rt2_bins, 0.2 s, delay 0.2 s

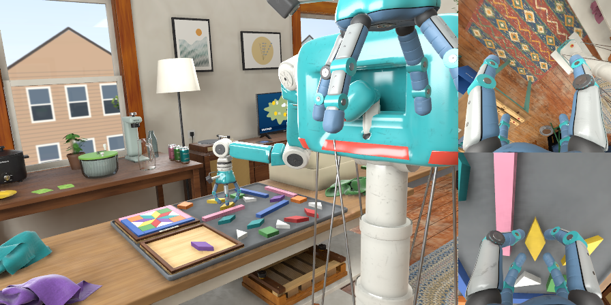R 24 -636 38, 1 0 -100, -58 -81 -1, 44, tips 0 -29 123, 29 0 123, 0 29 123, -29 0 123. L 497 292 448, 0 1 -100, -1 -100 -1, 126, tips 0 73 123, 73 0 123, 0 -73 123, -73 0 123. Base. Camera 804 466 479, -58 -79 -18, -80 60 -7

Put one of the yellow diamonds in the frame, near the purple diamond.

0 128 128 122 127 128 128 164 128 128 128 128 128 128 128 128 128 128 128 128 128 128 128 128 128 128 0 128 128 128 128 128 128 128 128 128 128 128 128 128 128 128
